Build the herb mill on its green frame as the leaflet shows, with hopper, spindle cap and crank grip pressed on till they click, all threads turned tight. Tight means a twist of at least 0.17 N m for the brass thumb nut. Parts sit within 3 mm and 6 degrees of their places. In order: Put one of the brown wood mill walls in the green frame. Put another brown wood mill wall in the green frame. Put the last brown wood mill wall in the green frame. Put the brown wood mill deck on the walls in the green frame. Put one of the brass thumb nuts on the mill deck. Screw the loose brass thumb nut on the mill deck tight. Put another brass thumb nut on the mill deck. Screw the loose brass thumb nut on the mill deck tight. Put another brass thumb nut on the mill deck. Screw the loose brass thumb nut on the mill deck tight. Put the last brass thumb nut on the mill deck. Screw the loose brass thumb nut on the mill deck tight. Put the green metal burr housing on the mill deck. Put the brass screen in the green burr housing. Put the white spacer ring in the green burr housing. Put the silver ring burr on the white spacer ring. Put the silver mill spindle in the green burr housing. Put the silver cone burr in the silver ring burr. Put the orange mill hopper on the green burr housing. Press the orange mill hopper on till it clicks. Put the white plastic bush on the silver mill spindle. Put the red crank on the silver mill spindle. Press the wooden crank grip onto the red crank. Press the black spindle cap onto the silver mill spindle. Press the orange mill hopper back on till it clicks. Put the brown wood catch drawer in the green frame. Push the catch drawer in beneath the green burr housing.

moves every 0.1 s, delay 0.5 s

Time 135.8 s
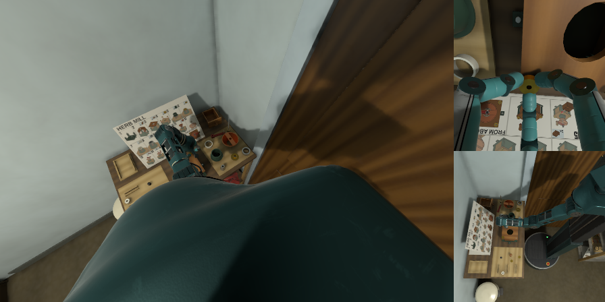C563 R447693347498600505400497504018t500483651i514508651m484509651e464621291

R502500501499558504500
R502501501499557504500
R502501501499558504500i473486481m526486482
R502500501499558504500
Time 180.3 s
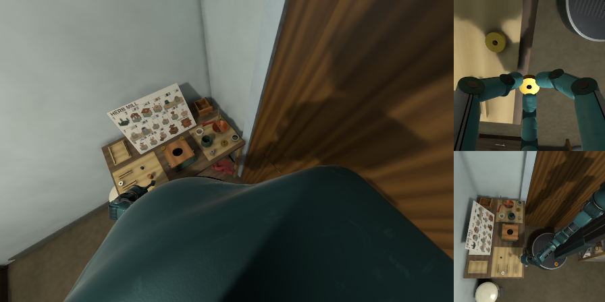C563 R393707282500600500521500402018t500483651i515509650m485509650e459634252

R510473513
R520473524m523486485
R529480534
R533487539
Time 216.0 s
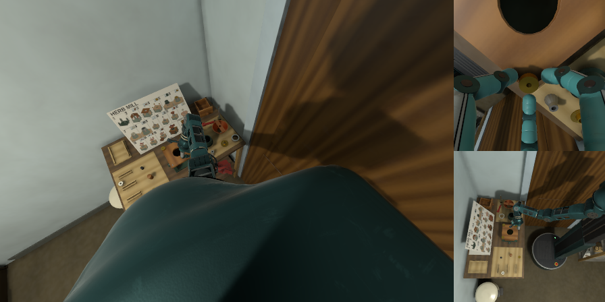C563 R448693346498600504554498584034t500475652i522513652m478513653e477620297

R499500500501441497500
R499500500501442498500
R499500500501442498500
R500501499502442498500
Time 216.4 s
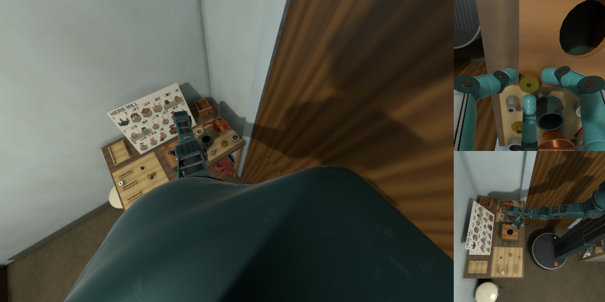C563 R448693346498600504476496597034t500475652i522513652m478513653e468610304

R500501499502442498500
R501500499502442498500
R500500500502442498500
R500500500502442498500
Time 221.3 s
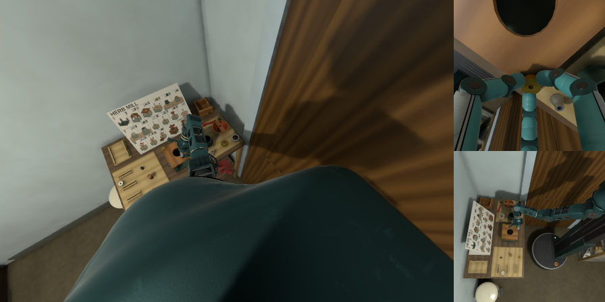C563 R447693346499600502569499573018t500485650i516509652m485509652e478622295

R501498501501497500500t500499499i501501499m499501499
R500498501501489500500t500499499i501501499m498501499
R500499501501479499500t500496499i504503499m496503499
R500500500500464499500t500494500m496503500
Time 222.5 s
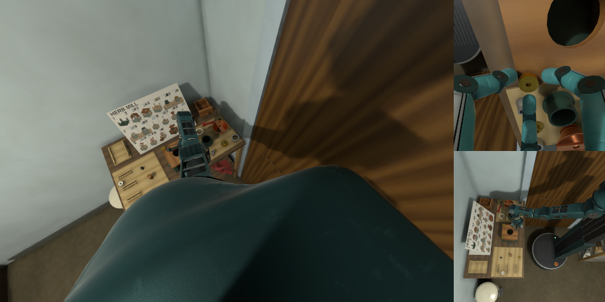C563 R448693346498600504488496599035t500474653i523513652m478513652e469611304

R499500499501444498500
R500500499502443497500
R500500500502444498500
R500501499501444498500
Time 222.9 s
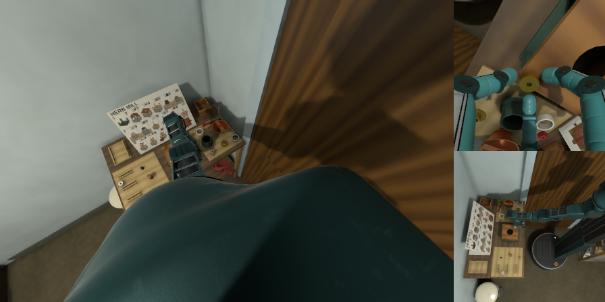C563 R448693346498600503427496568035t500474653i523513652m478513653e464611302

R500500499501444498500
R501500499502443498500
R501500499502443498500
R500501499501444498500
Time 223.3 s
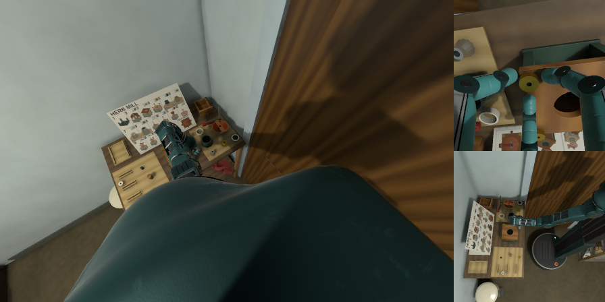C563 R448692346498600503400499495035t500474653i523513652m478513653e464621290

R500501500501445498500
R501500501501453499500
R501500500501462500500
R500500500501473500500
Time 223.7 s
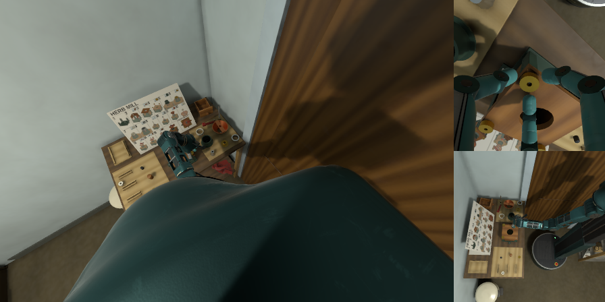C563 R447692346499600503441502419035t500474653i523513652m478513653e473633274

R500500500501483500500
R500501500500492500500
hold
R500500500
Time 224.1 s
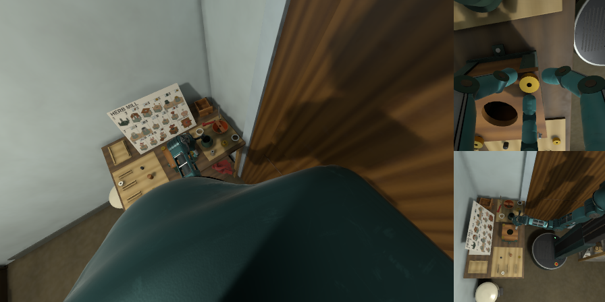C563 R447692346499600503505503400035t500474653i523513652m478513653e480636268

hold
R500498499t500499500i501500500m499501500
R499489498
R495480495500499500500
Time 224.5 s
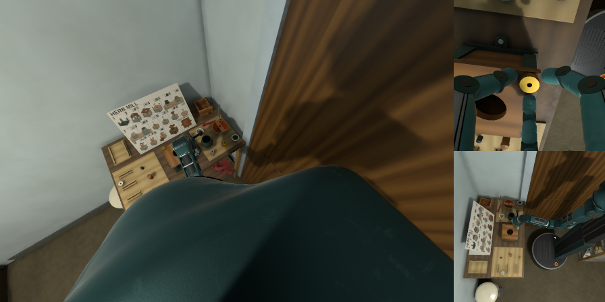C563 R447693346499600504521504402035t500474653i523513652m478513653e481636268

R482482484
R469490472499498499500
R460497463499497499500
R457501461499496499500
R457504461499496500500
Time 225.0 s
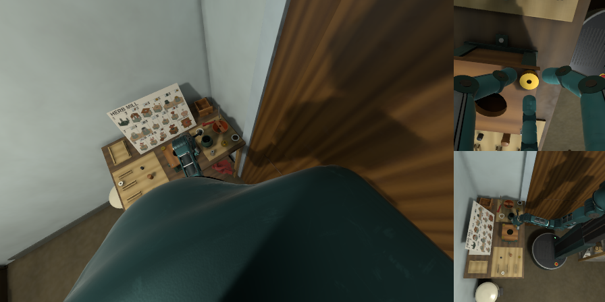C563 R447690346498600504520504402037t500473653i523513652m477513653e481636267

R457504461498497500500
R458503461498497500500
R457503461499497500500
R457503461499497500500
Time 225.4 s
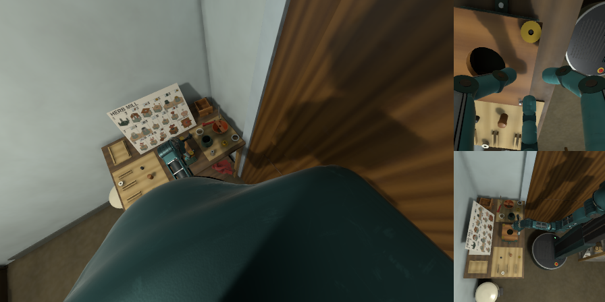C563 R434686334499600503524503403037t500473653i523513652m477513653e479637264

R458505461499497500500
R460511464499496500500
R464520466
R473527476499498500500
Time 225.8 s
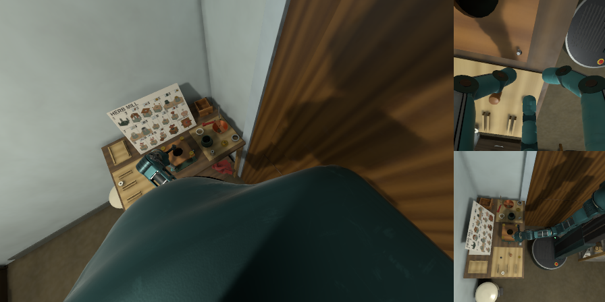C563 R415688316500600502529502404037t500473653i523513652m477513653e472637259

R484532486
R494528494
R499520498
R500510500
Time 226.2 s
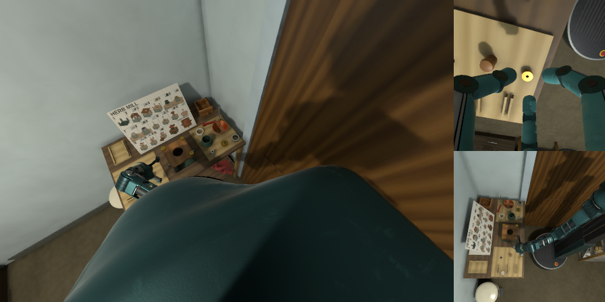C563 R398692301500600501533501406037t500473653i523513652m477513653e464635257

hold
R500500501
hold
R501502500
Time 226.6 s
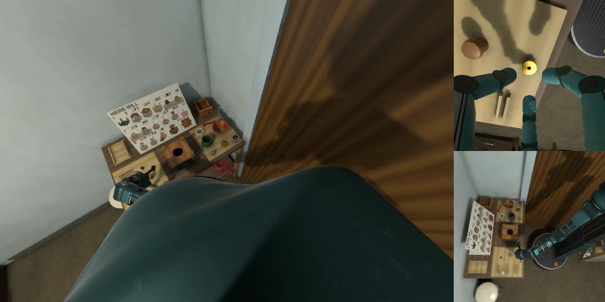C563 R394703297500600500534500406037t500473653i523513652m477513653e460633257

R501508500
R501514500
R500518500
R499518500
R499516500
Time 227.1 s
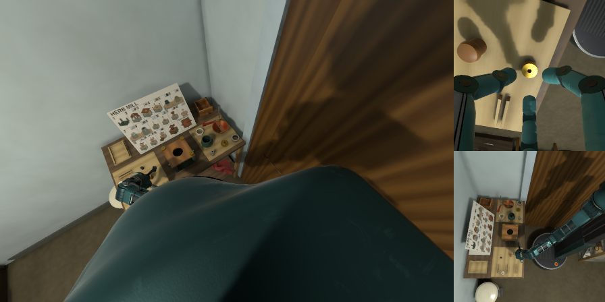C563 R394704297500600500534500406037t500473653i523513652m477513653e460633257

R500512500
R501507500
hold
hold
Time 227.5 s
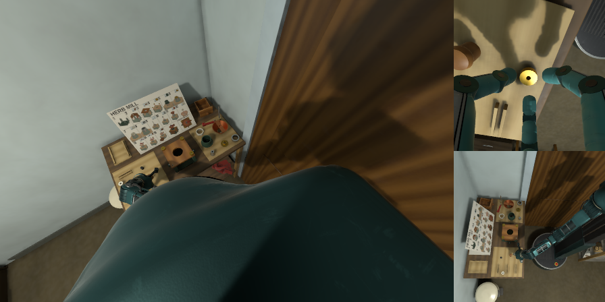C563 R394710297500600500534500406037t500473653i523513652m477513653e459633257

Rt500503500i498499500m503498500
Rt500509500i493496500m507496500
R499499500t500506500i495497500m505497500
Rt500507497i492495497m509495496
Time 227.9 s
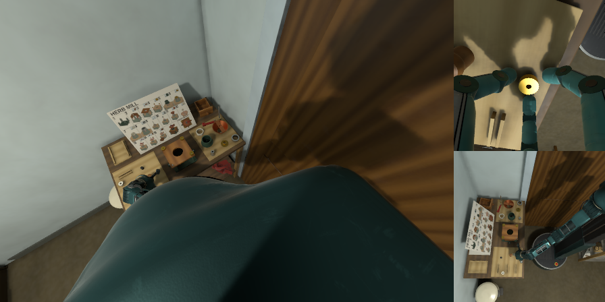C563 R394714297500600500534500406037t500473653i523513652m477513653e457632258

Rt500503500i499499500m502499500
Rt500500501
Rt500509496i490494495m511494495
Rt500517490i479488487m522487486
Rt500522487i473485482m527484481
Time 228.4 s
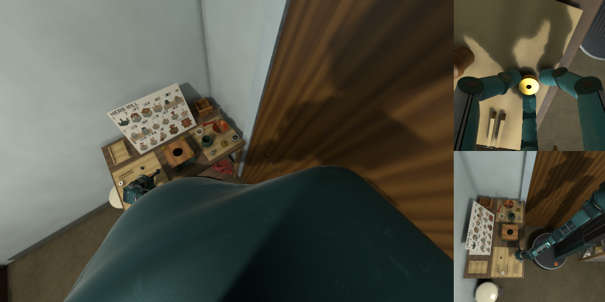C563 R394714297500600500534500406024t500480653i518510652m482510653e457632258

hold
Rt500520489
hold
Ri475486484
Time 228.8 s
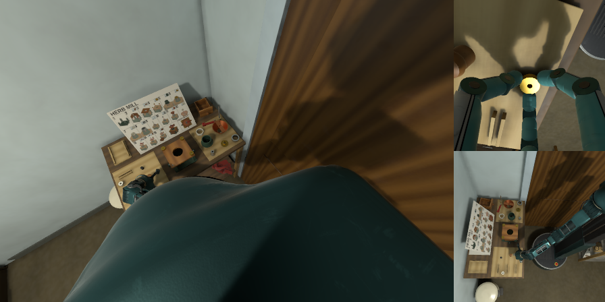C563 R394714297500600500534500406019t500483652i516509651m484509652e457632258

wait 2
R502489502
R505478506
R514470516
R524470526
R531470534
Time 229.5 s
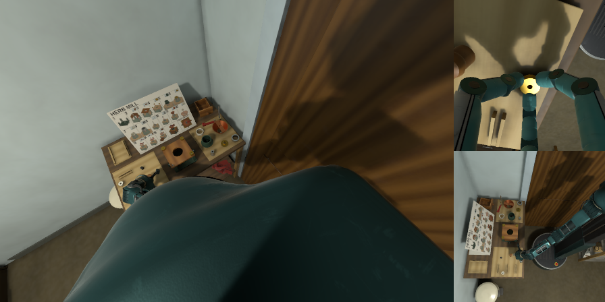C563 R394714297500600500534500406018t500483651i515509651m485509651e457632258

R533471537
R533472537
R532474535
R529476532
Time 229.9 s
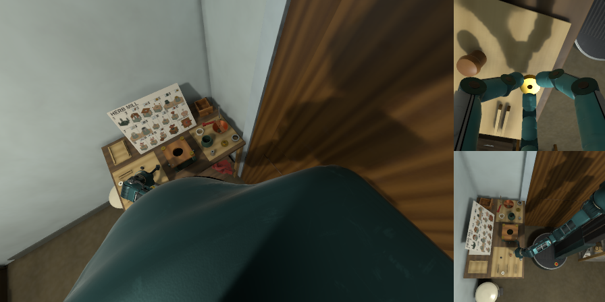C563 R398705302500600500534500406018t500483651i515509651m485509651e462634258

R526480529
R520489523
R515497517
R508505509
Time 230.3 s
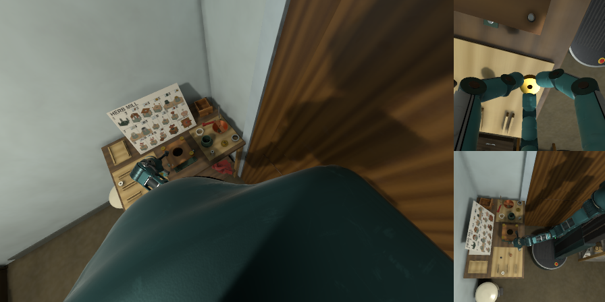C563 R413692318500600500534500406018t500483651i515509651m485509651e471636261

R503507504
R500506500
R500502500
hold
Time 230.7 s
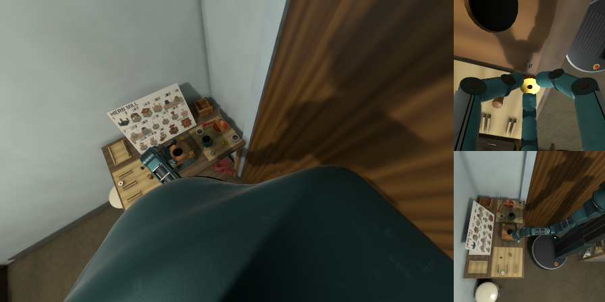C563 R421687328500600500534500406018t500483651i515509651m485509651e473636264

hold
R500503500500493500500
R499506500500487500500
R500508500500489500500
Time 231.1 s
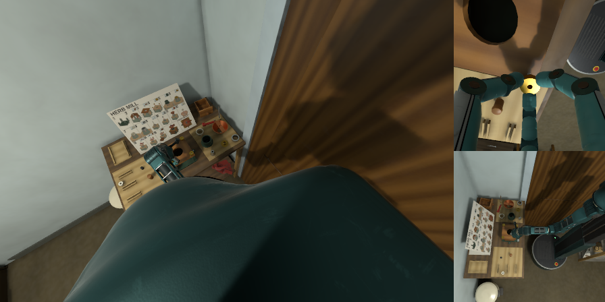C563 R422689329500600500534500406018t500483651i515509651m485509651e474636264

R500506500500494501500
R500506500
R500505500
hold
hold
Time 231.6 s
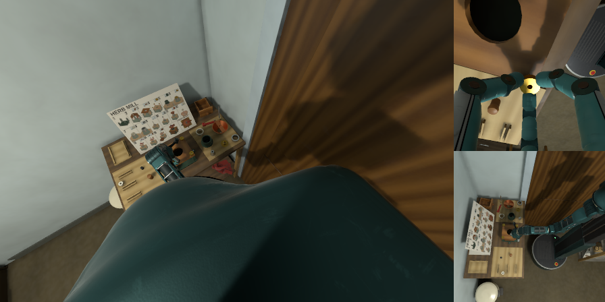C563 R422690329500600500542500409018t500483651i515509651m485509651e474636264

R500501500500508500500
R500501500500517500500
R500501500500527500500
R501501500500536500500
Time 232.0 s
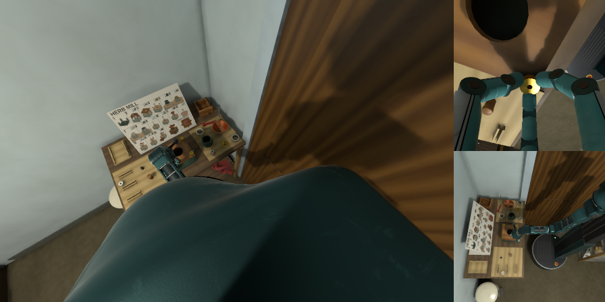C563 R422693329499600500547500412018t500484651i515509651m485509651e475636264

R500502500499546499500
R500502500499554499500
R500501500500557500500i476487485m526485481
R500501500500558500500
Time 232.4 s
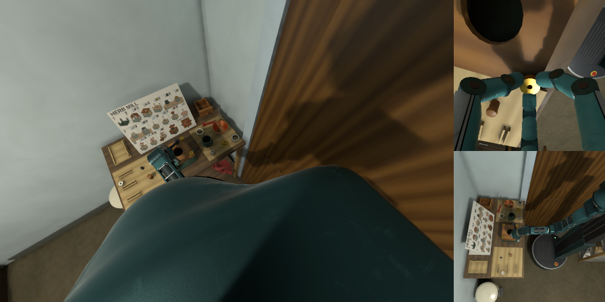C563 R422693329499600500537501407018t500483651i515509651m485509651e474636264

R500501500499558500500
R500501500499558499500
R500501500499558499500
R499501500499557500500
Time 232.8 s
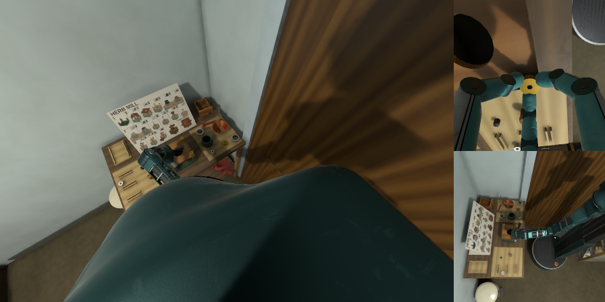C563 R422693329499600500468500405018t500483651i515509651m485509651e465632269

R499501500499557500500
R499501501499557500500
R499501501499558500500
R500501501499558501500
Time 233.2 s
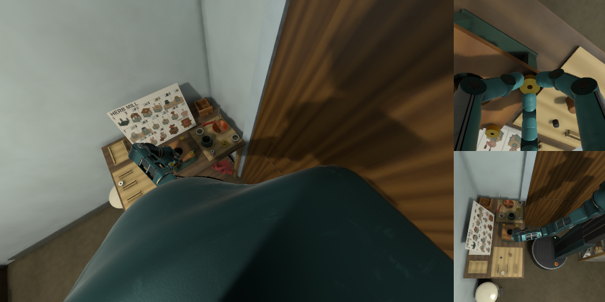C563 R422693329499600501414499449018t500483651i515509651m485509651e456626276

R500501501499558501500
R499501501499558501500
R499501501499558501500
R500501501500557502500
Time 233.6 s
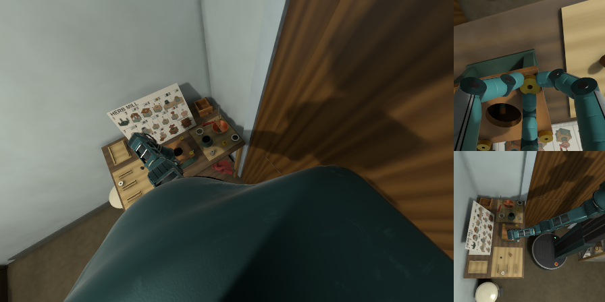C563 R422693329500600501406499535018t500483651i515509651m485508651e448611292

R500501501500557502500
R500501501500558501500
R500501502500558501500
R500501502500558501500
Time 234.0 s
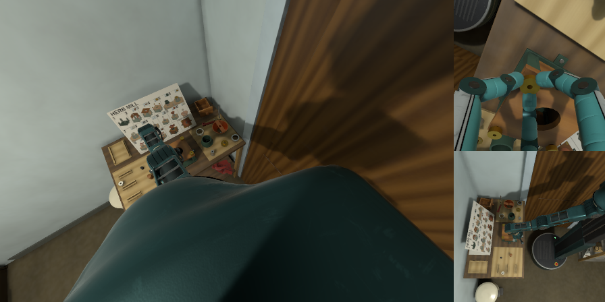C563 R422693329501600501461500592018t500483651i515509651m485508651e453610297

R500501501500558502500
R500501501500558501500
R500501501500558501500
R501501501501558501500
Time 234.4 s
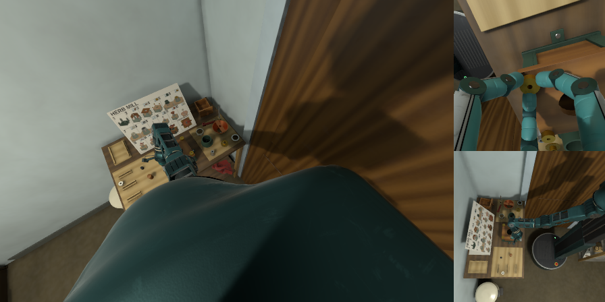C563 R422693329501600501529499596018t500483651i515509651m485508651e462619292

R501501501501558501500
R501501501501556501500
R501500501501547501500
R500500501501535500500
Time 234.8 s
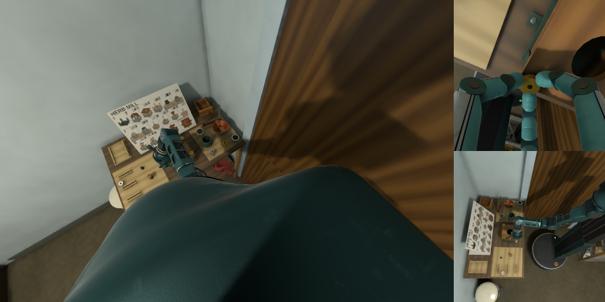C563 R422693329501600499593500536018t500483651i515509651m485508651e473631277

R500500501501520500500
hold
hold
hold
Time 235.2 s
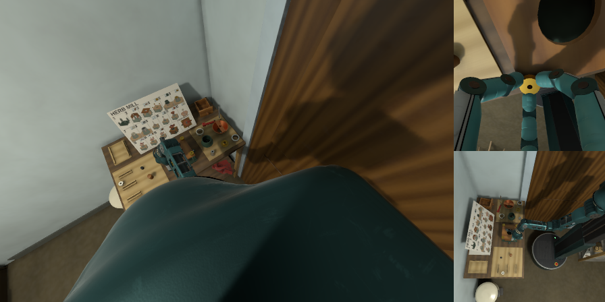C563 R422693329500600499594500467018t500483651i515509651m485508651e476635269

Rt500511495i487493493m514492492
R501500501500499500500t500499500i499500500m501500500
R501500501500498500500i501500500m499500500
R501500501500496500500t500499500i501501500m499500500
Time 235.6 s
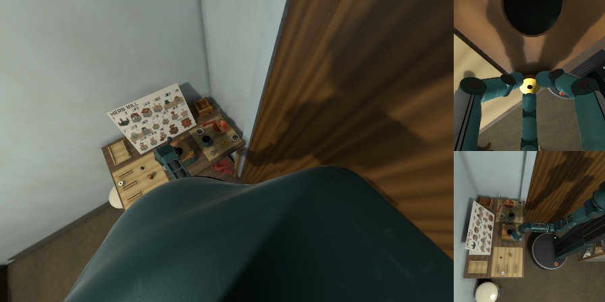C563 R422693329499600500579501438018t500483651i515509651m485509651e476636265

R500500500500489500500t500499500i502501500m499500500
R500500500500479500500t500498500i502501500m499501500
R500500500500463499500t500497499i503502500m498501499
R501500500500450499500i501501500
R500499501500443500500t500499500
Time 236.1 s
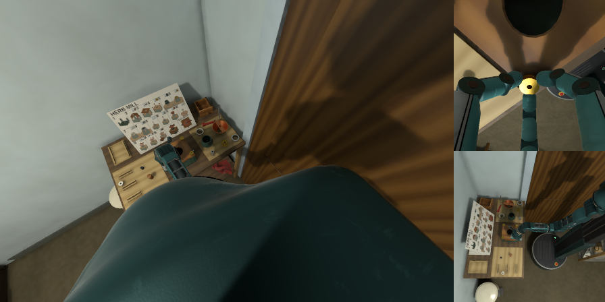C563 R422693329499600501580501441022t500481652i517510651m483510652e476636265

R499499501500442501500t500498501i501501501m498501501
R499499501500442500500t500498501i502501501m498501501
R499500501500441500500t500498501m498501501
R500500501499442499500t500498501m498501501
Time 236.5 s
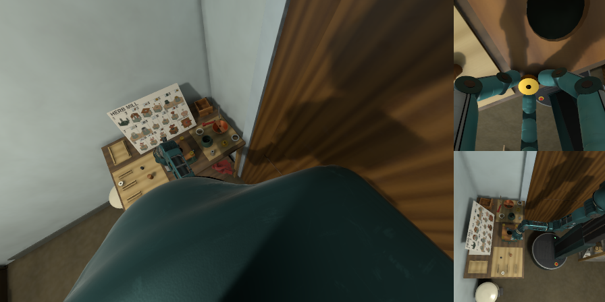C563 R422693329500600501597500474027t500478651i519511651m481511651e476636268

R500500500499442499500i501501500
R500499500500442499500t500499500
R499499500500442500500
R499499500500442500500
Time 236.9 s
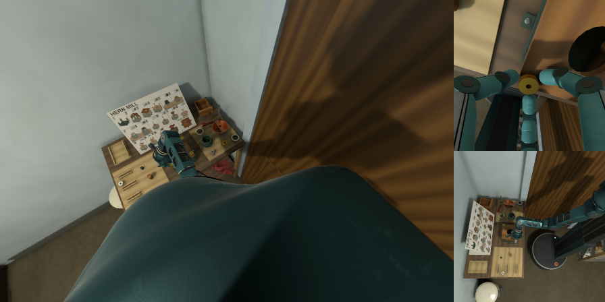C563 R422693329500600501579499561031t500476652i521512652m479512652e470628282

R499499500500442499500
R499500499500442499500
R499500500500442499500
R500500500501442499500
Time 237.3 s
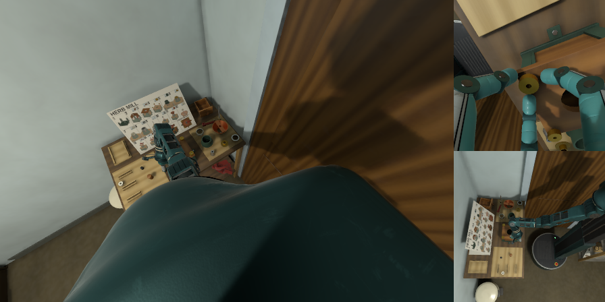C563 R422693329500600501520499598034t500475653i522512652m478513652e462620291

R499499500501441500500
R500500499501442500500
R500500499501442500500
R500501499501442499500
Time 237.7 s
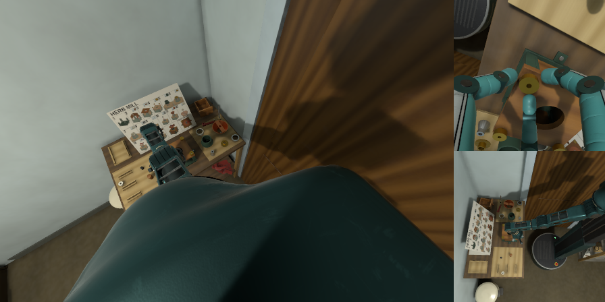C563 R422693329499600500442499581034t500474652i522513652m478513652e451609296

R500501499501442499500
R500500500501442500500
R500500499501442500500
R501500500501442500500
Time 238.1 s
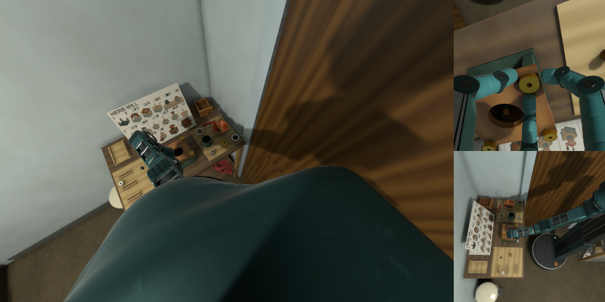C563 R422692329499600500400499503034t500474652i522513652m478513652e451617285

R501501499500441500500
R501500500500442500500
R500500500501444501500
R500500500501451501500
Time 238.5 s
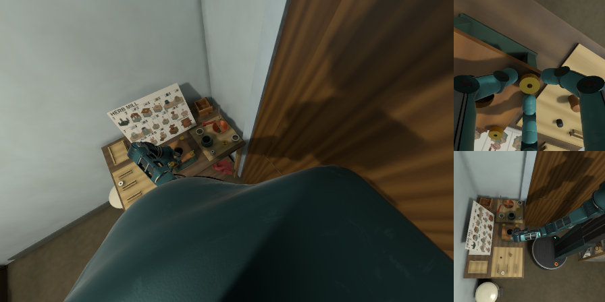C563 R422693329500600500430500429034t500474652i522513652m478513652e459628273

R501501500501461501500
R500500500500473500500
R500500500500483500500
R500500500500492500500
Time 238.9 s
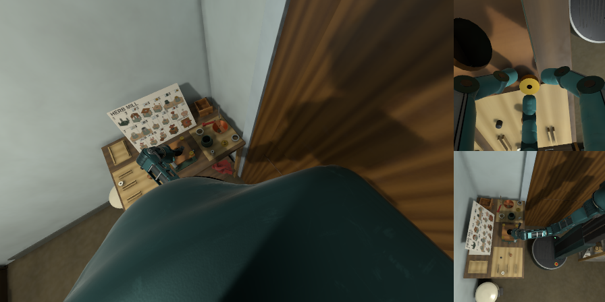C563 R422692329500600500504500400034t500474652i522513652m478513652e470635266

hold
hold
hold
R500501500t500505500i496498500m504498500
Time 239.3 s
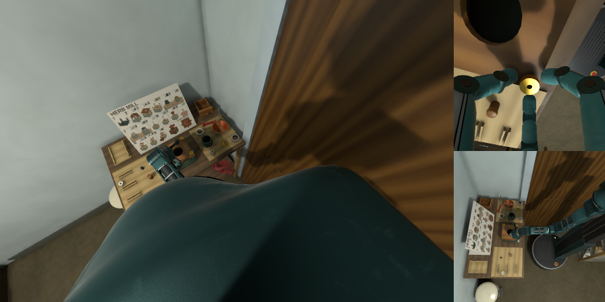C563 R422692329500600501543500410034t500474652i522513652m478513652e474636264

R500501500500502500500i492495500
R500501500500504500500t500505500i496498500m504497500
R500500500500506500500t500505500i496498500m504497500
R500500500500512500500t500505500i500500501m504497500
R500500500500521500500t500504498i494496497m506496497
R500500500499536500500t500512493i482490489m517490489
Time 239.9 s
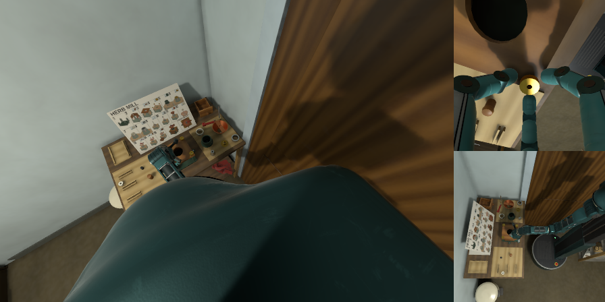C563 R422693329500600501546501411032t500476652i521512652m479512653e475636264

R500500500499548500500t500514492i480489488m519489488
R500499500500554500500t500515492i481489488m519489488
R499499500500555500500t500519490i476486484m524486484
R499499500500555500500t500521488i473484481m527484481
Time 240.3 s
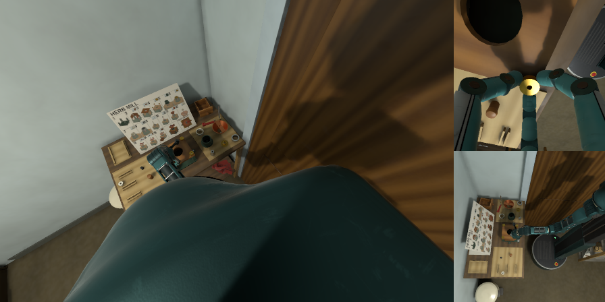C563 R422693329500600501538501407022t500482653i517510653m483510653e474636264

R499499501500555500500t500522487i472483479m528484480
R499499501500555500500
R499498501500555500500
R499498501500555500500
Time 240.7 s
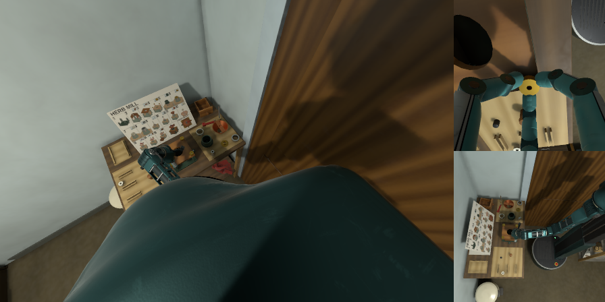C563 R422693329500600500479500402018t500483651i515509651m484509652e468633267

R499499501499555501500
R500498501499555501500
R500498501499555501500
R500498501499555501500
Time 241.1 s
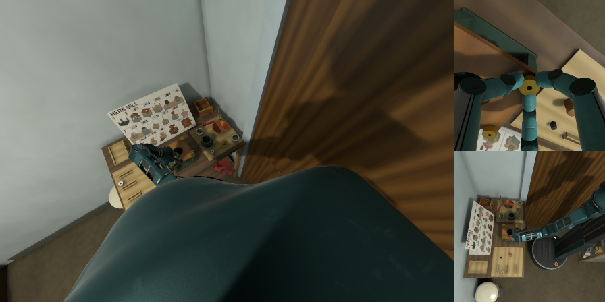C563 R422693329500600501411500454018t500483651i515508651m485509651e454624278

R500498501499556501500
R500498502499556501500
R500498502500556501500
R500498501500556502500
